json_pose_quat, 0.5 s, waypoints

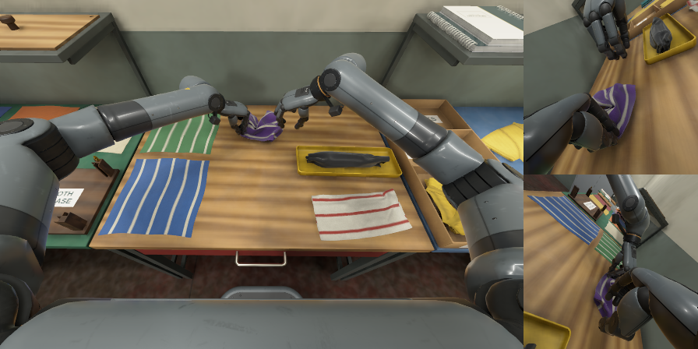R 625 -93 875, 14 1 -99, 25 97 5, 30, tips 17 23 124, 26 70 125, 6 70 125, -13 40 67. L 672 75 803, 3 -4 -100, -54 84 -5, 0, tips 14 -41 124, 24 -49 124, 6 -49 125, -13 -41 58. Base. Head 0 55. Camera 122 0 1307, 57 0 -82, 0 -100 0
{"right": {"position": [0.625, -0.093, 0.875], "rotation": [0.070, 0.126, 0.989, 0.014], "gripper": 0.030, "thumb": [0.017, 0.023, 0.124], "index": [0.026, 0.070, 0.125], "middle": [0.006, 0.070, 0.125], "ring": [-0.013, 0.040, 0.067]}, "left": {"position": [0.672, 0.075, 0.803], "rotation": [0.011, -0.283, 0.959, -0.025], "gripper": 0.000, "thumb": [0.014, -0.041, 0.124], "index": [0.024, -0.049, 0.124], "middle": [0.006, -0.049, 0.125], "ring": [-0.013, -0.041, 0.058]}, "base": [0.000, 0.000, 0.000], "head": [-0.001, 0.959]}

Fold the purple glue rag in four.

{"right": {"gripper": 0.031, "index": [0.025, 0.070, 0.125], "ring": [-0.013, 0.040, 0.066]}, "left": {"position": [0.671, 0.077, 0.828], "gripper": 0.001, "thumb": [0.019, -0.063, 0.115], "index": [0.023, -0.037, 0.119], "middle": [0.006, -0.040, 0.120], "ring": [-0.013, -0.042, 0.056]}}
